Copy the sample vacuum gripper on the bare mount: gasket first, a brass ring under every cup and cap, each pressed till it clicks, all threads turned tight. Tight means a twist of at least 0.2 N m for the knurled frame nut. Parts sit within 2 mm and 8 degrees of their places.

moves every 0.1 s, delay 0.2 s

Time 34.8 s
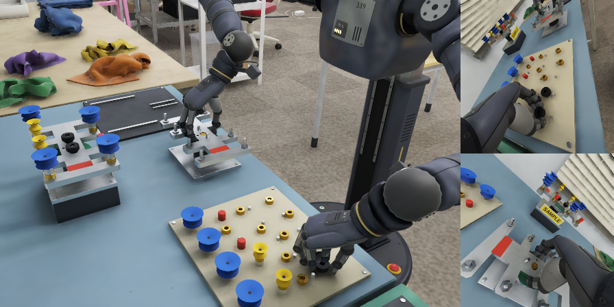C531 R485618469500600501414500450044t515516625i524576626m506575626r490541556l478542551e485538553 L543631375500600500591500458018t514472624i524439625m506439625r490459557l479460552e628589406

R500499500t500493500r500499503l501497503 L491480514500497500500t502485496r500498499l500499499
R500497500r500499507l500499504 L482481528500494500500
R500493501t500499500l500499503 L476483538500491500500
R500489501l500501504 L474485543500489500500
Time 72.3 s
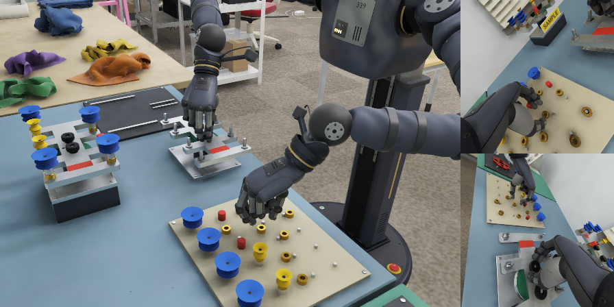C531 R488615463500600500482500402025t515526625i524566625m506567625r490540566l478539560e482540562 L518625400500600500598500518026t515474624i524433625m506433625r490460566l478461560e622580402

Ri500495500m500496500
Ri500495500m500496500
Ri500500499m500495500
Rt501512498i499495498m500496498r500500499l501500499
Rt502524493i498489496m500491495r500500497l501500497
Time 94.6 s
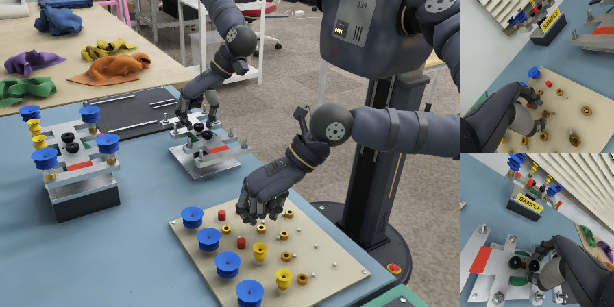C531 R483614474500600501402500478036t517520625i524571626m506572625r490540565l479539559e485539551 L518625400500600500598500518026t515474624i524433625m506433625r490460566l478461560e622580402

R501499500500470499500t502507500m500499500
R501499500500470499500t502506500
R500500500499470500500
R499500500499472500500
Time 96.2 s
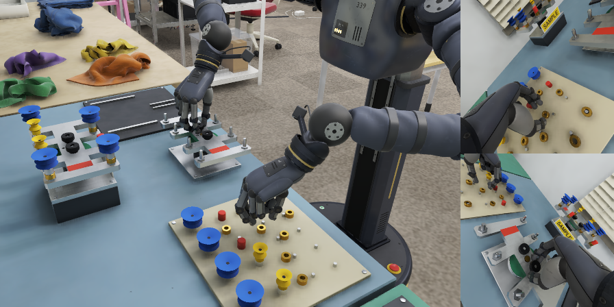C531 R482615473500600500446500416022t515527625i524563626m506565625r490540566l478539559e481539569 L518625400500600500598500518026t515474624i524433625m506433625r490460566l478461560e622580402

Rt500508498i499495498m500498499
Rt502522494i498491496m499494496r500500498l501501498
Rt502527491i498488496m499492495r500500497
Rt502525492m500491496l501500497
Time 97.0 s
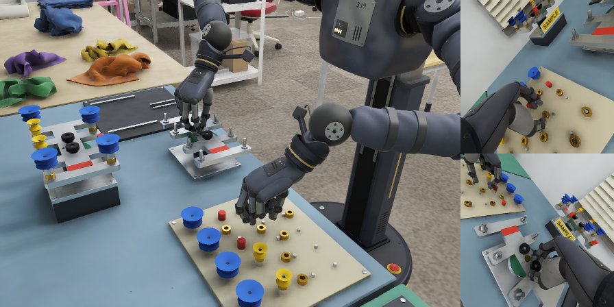C531 R482615474500600500446500416017t515529624i525560625m506563625r490540562l479539556e481539569 L518625400500600500598500518026t515474624i524433625m506433625r490460566l478461560e622580402

R499499500500507500500l500501498
R499499500500513500500r500501497l500501498
R499500500500517500500t504532487i497483493l500501498
R499500500500518500500
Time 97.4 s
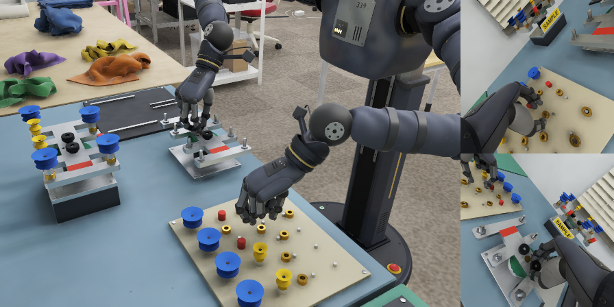C531 R482615473501600500440500420016t514530624i524560626m505562625r490540559l478540553e481539569 L518625400500600500598500518026t515474624i524433625m506433625r490460566l478461560e622580402

R498500500500514500500t507532486r500501499l500501499
R498500501500510500500e502496491
R498499501501508500500
R498500501501507500500t510532487i497485494r500501499
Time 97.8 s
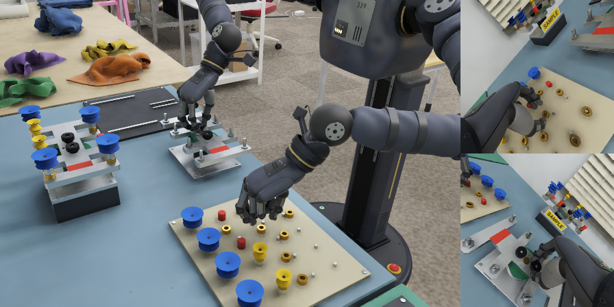C531 R483615473501600499425500434016t510530624i524559625m505563625r490542557l478541552e482540565 L518625400500600500598500518026t515474624i524433625m506433625r490460566l478461560e622580402

R498500501500507500500
R498499501500507501500
R498500501500508500500t512532487m500485493
R498500501501508500500
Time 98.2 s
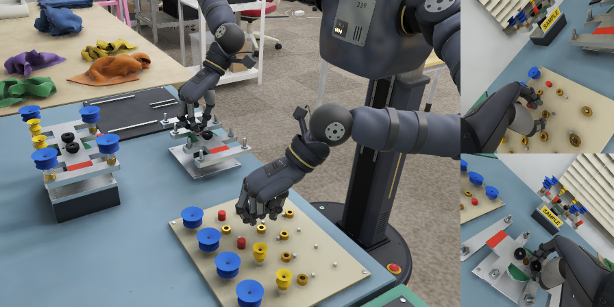C531 R482615473501600499419500442016t509530624i524558625m505563625r490542556l478542551e482539562 L518625400500600500598500518026t515474624i524433625m506433625r490460566l478461560e622580402

R498499501501508500500t514532487
R498500501500508500500
R498500502500508500500
R499499502500507500500t516533486
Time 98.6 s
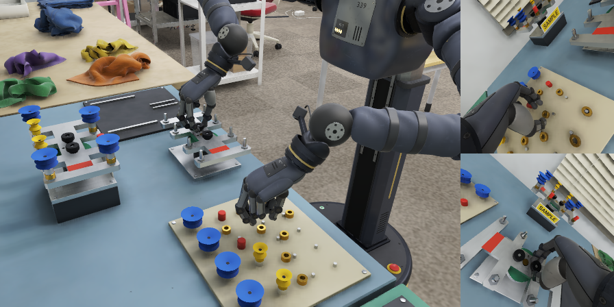C531 R482615473501600500413501451016t509530624i524558625m505563625r490542556l478542551e483539560 L518626400500600500598500518026t515474624i524433625m506433625r490460566l478461560e622580402

R499500502501508500500
R498500502501508500500
R498500502500508500500
R498500504501508500500t500525489i497487494m500483491
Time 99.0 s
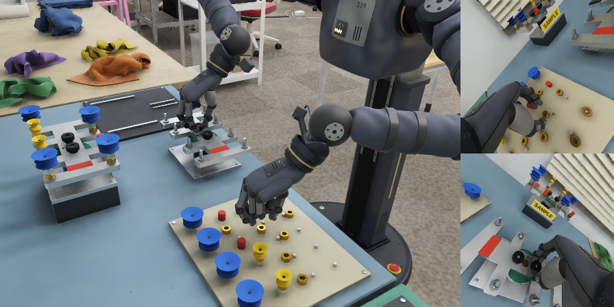C531 R483615473501600500409501459015t516531624i524557625m505564625r490542556l478542551e483539558 L518626400500600500598500518026t515474624i524433625m506433625r490460566l478461560e622580402

R501500505501508500500t493512495i498487495m500486494
R502500506501507500500
R502500506501507500500
R502500505501507500500t492513494i496485494m500485494
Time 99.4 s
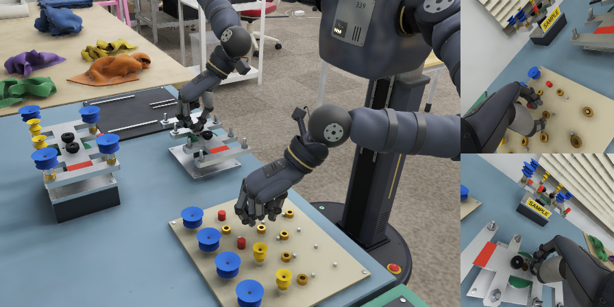C531 R481615472500600499405500469000t527550618i524555624m506560624r490542556l478542551e484540555 L518626399500600501598500518026t515474624i524433625m506433625r490460566l478461560e622580402

R502501505501507500500m500485493
R503501506500507500500t492514493i496483493
R503501506501507499500m498484493
R503501506501507499500i498483493
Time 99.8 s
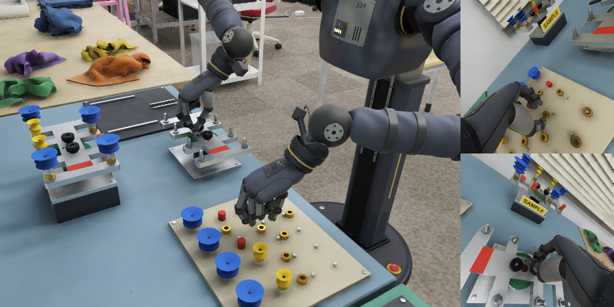C531 R481615472500600499402500478000t527550619i522555625m507560625r490542556l478542551e484540553 L518626399500600501598500518026t515474624i524433625m506433625r490460566l478461560e622580402

R503501506501507500500t493515493
R503501506501507500500i499482493m499484492
R503501506501505499500m500483491
Rt493516491
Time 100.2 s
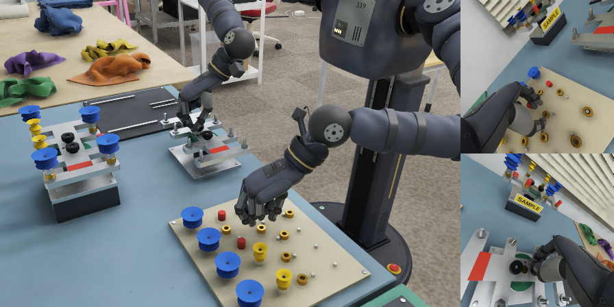C531 R481615472500600499401500488000t526550619i521555626m505560626r490542556l478542551e485540550 L518626399500600501598500518026t515474624i524433625m506433625r490460566l478461560e622580402

R504502505t492517491i496481492m499483492
hold
L501500501
Rm498484492 L502506501
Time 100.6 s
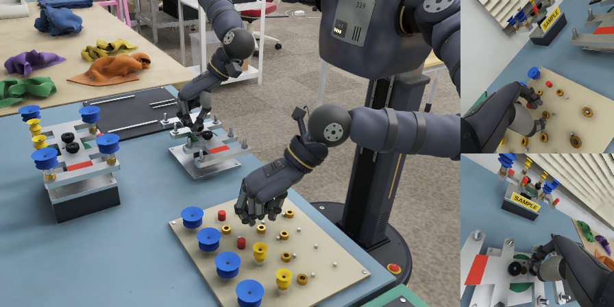C531 R481615473500600499400500491000t528550619i524554626m508558625r490542556l478542551e485541550 L518626400500600500598500518026t515474624i524433625m506433625r490460566l478461560e622580402

L502513502499500501500
L502515502
Rt491517491 L501512502
L501506501
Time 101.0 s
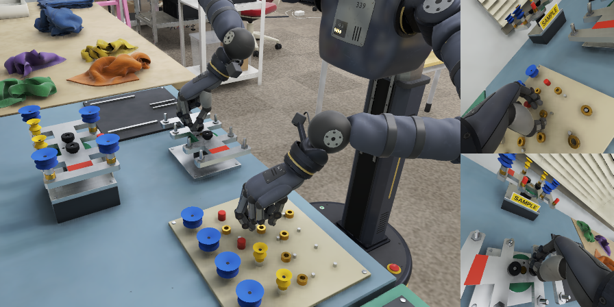C531 R481615473500600499400500491000t529550619i524555626m508558625r490542556l478542551e485541550 L518630400500600500598500518026t515474624i524433625m506433625r490460566l478461560e622581402

hold
hold
Lt500495500i500504500m500505500
hold
Lt500495500i500505500m500505500
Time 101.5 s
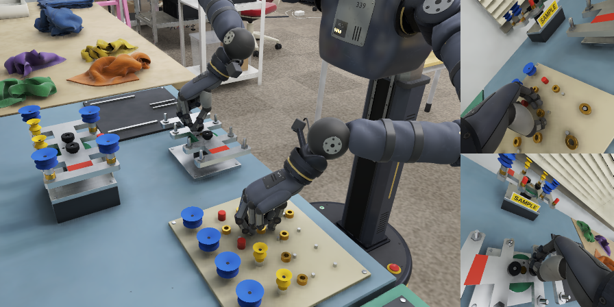C531 R481615473500600499400500491000t529550619i524555626m508558625r490542556l478542551e485541550 L518632400500600500598500518025t515473624i524433625m506433625r490460566l478461560e622582403

Lt500495500i500505500m500505500
L501501501t500495500i500505500m500505500
Lt500494500i500505500m500505500
Lt500493500i500505500m500506500
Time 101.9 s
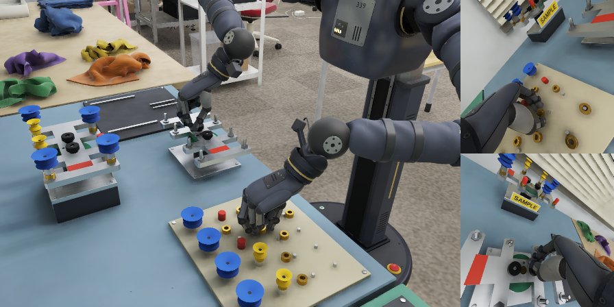C531 R481615473500600499400500491000t529550619i524555626m508558625r490542556l478542551e485541550 L518632400500600500598500518016t515470625i524439625m507440626r490460566l478461560e622582403

Lt500498499i499505500m500500499
Lt500493498i499501499m500502498
Lt501488496i499503498m499504497r500499498l501500498
Lt501487496m499505498r500500497
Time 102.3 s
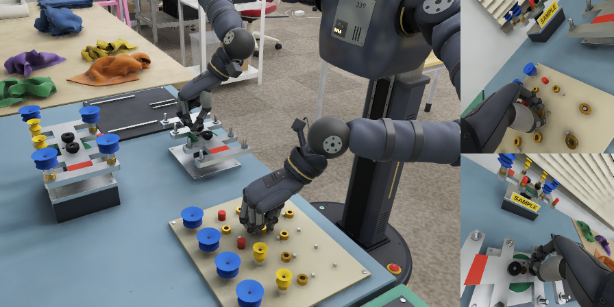C531 R481615473500600499400500491000t529550619i524555626m508558625r490542556l478542551e485541550 L518632400500600500598500518012t515470625i524443626m507442626r490460566l478461560e622582403

Lt501488497l501500497
Lr500500497
Lr500500497l501500498
Lr500500497l500500498
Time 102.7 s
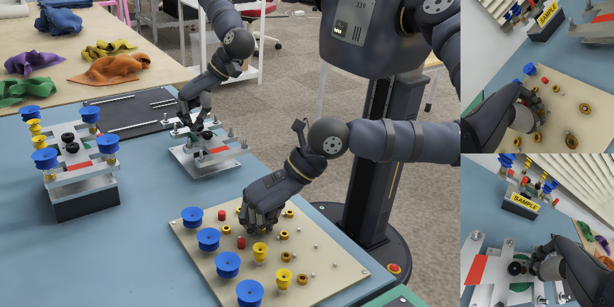C531 R481615473500600499400500491000t529550619i524555626m508558625r490542556l478542551e485541550 L518632400500600500598500518010t515468625i524442625m506442625r490460563l479461557e622582403

R504501503t496513494i496484493m497486493 L501500501
R502500501500500499500t493497501i499497497m499497497r500498502l501498502 L501498501i499504498r500500497l500500498
R500500501t490478505i500509499m500510500r500498507l501498507 L501495501
R501499501t489472505i500512499m500515500r500498509l500499505 L501492501m500506498r499499498l500499498
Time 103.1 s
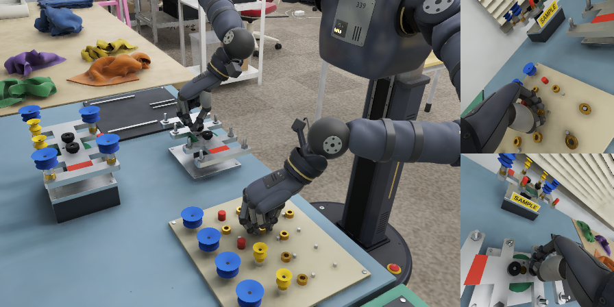C531 R480615473500600499400500491000t529550619i523555626m506557625r490542556l478542551e485541550 L518632400500600500598500518010t515467625i524442625m506442625r491460560l479461554e622582403

Rt489472505i501514500m499515501l500499503 L500487501
Rt487473504i500510501m499507501r500500503l500500502 L500480501
R503501503t486479501i500506500m500502500 L494473509t500490497r500499499l500499499
R500497502t491491500 L485470522
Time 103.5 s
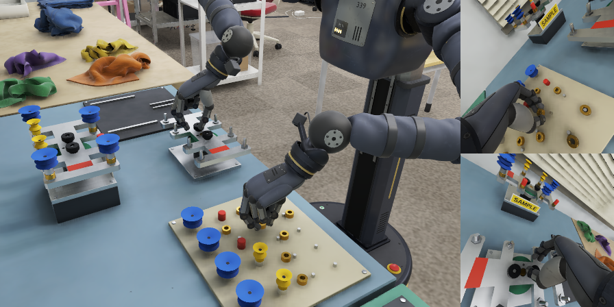C531 R480614472501600499400501491028t523527624i524569625m506572625r490540565l478539557e485540550 L518628400499600500598501518010t515467625i524442625m506442626r490459557l478460552e622581402

R500493500t499503500l501500501 L476472533
R500490500t503507500 L472478540i499504499r500498499l500499499
R499484502 L470483543e459504506
R497477507t502503500 L469485544e457503508
